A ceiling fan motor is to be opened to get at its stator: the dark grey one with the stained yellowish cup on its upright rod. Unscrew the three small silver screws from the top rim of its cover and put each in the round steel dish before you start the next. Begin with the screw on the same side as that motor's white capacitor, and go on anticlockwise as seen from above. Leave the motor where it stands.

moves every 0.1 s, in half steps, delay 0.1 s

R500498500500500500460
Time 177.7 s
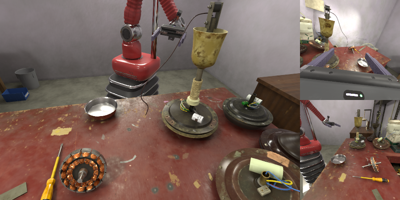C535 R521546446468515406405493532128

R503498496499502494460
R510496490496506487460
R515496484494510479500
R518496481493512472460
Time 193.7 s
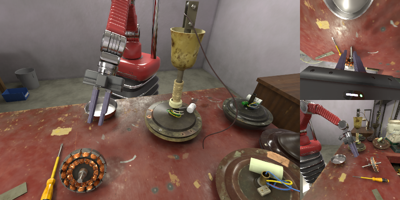C535 R449597346482584449598517493026

R416516447505478485500
R420510448499474484500
R429502451493472485500
R438498457488472486500
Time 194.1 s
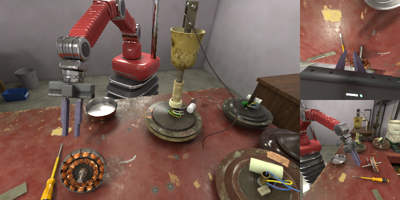C535 R433600335500586449599506509026

R453506468486476487500
R464524475487480492500
R482538487491488494500
R493542495
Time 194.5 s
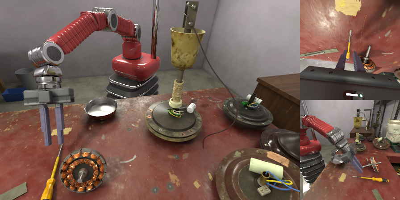C535 R425605330513581443597500523026

R500526500
hold
hold
hold
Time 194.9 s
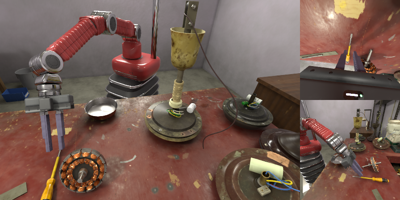C535 R425609330514581443597500523026

hold
hold
hold
R500494500
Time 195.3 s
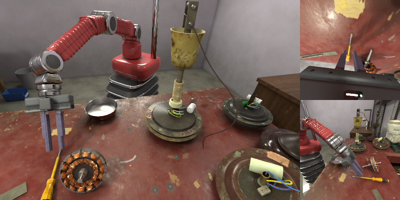C535 R425609330513581443597500523026

hold
hold
R502498502
hold
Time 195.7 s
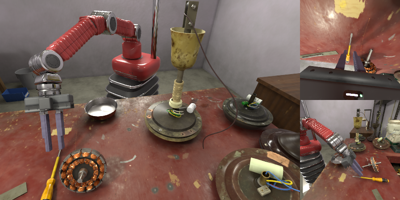C535 R425608330513581443597500523026

hold
hold
hold
hold
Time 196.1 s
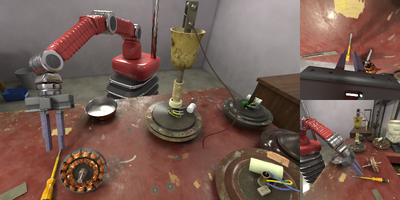C535 R425608330513581443597500523026

hold
R497506504
R495516505
R493524507
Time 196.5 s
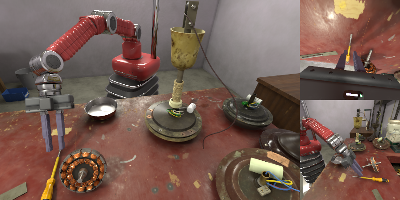C535 R424610331513581443597500523026

R495526507500498500500
R495526505
R495524503
R498518502
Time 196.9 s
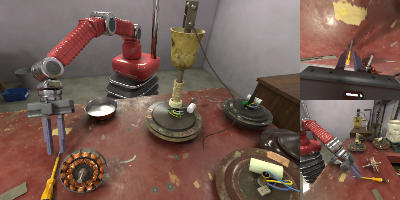C535 R423616332514581443597500524026

R500514502
R502508502
hold
hold
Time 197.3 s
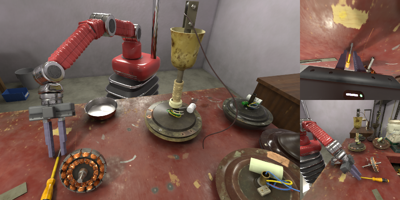C535 R423618332514581443597500524026

hold
R500498500
R500500500
hold
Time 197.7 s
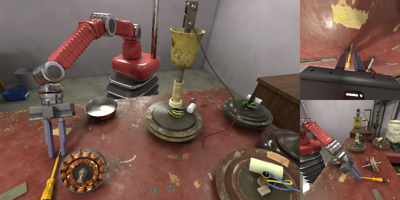C535 R423618332514581443597500524026

hold
R500498500500500500474
hold
hold
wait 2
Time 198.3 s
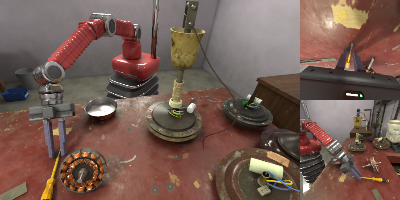C535 R423618332514581443597500524023

hold
hold
hold
hold
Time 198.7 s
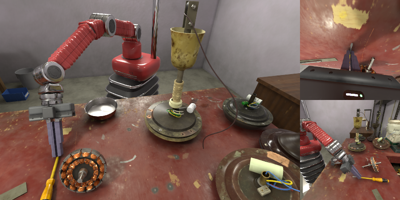C535 R423618332514581443597500524005

hold
R502474502
R501448504500502500500
R497420516502508502500
R492416533504514501500
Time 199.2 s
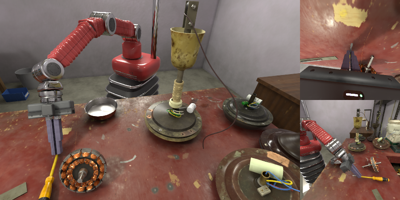C535 R423612332513581443597500523005

R491418553504524501500
R492432568504530501500
R507448574503532505500
R519464576505532505500
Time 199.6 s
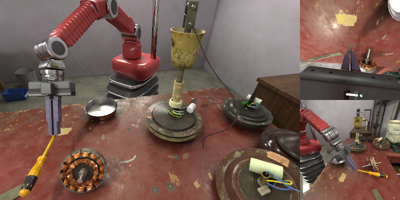C535 R422597343502583444600501505005

R533478577505534507500
R540484576503534507500
R544486575503532507500
R544488573503530507500
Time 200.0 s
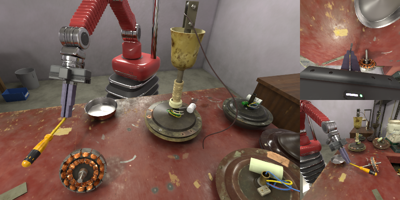C535 R428593358486583447598505482005

R544488573503530507500
R546488575501532506500
R552490576503532507500
R562494576505530509500
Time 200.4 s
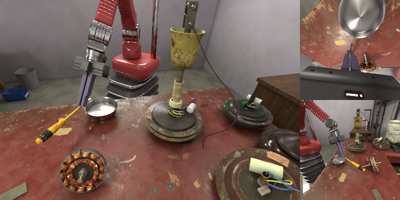C535 R438591373471583452592509461005

R573498573505528507500
R578500568505528507500
R580502567505526507500
R582504565507526507500
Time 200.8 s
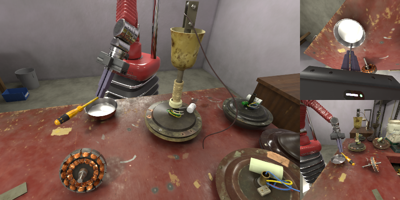C535 R452591388458583462582516444005

R582502567507526505500
R582504567507526505500
R584504567507524507500
R584504567507524507500
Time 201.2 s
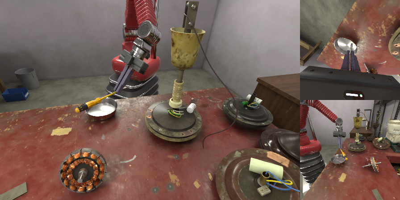C535 R469592401449582474569521431005

R584504565507524505500
R586506564507524505500
R590508554509522506500
R593510547511520506500
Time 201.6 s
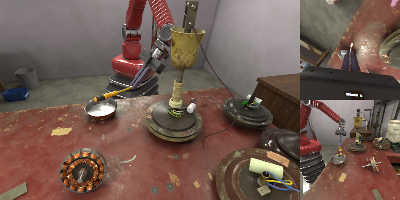C535 R486593414441580487556528422005

R597512539513516506500
R599514535513514506500
R600514531513514506500
R598514531511516506500
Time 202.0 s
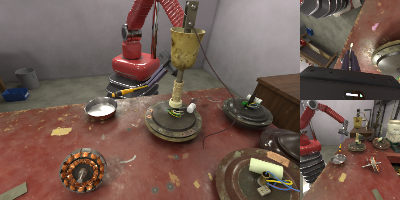C535 R506596422437578500545537419005

R598514531511514506500
R600514531513514506500
R598520529513514506500
R593528524511512506500
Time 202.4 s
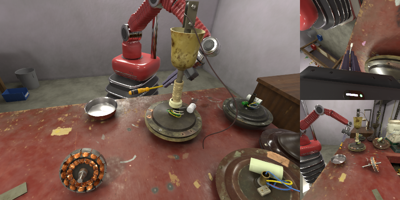C535 R526599428435574514534546418005

R577542513510508504500
R555556499508504503500
R532558491
R518552491
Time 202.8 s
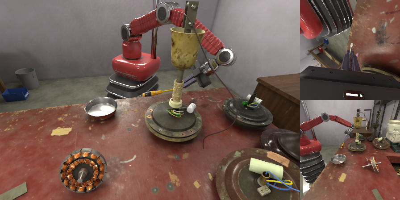C535 R541609430433571522528552419005

R509534495500500500500
hold
hold
hold
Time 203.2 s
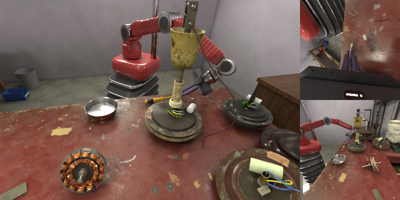C535 R542615429434571522528552419005

hold
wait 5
R500500500
R500504500
hold
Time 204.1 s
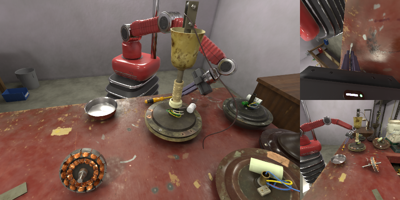C535 R542616429434571522529552419005

R500500500
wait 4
R500498500
hold
hold
R498498500500500500510
R498498500500500500509
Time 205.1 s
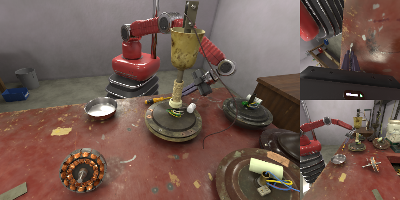C535 R542616429433571522528552419005

hold
hold
hold
hold
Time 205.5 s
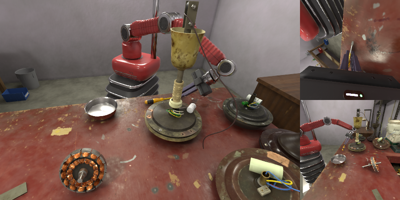C535 R542616429433571522528552419014

hold
hold
R513476496
R523454494500502498526
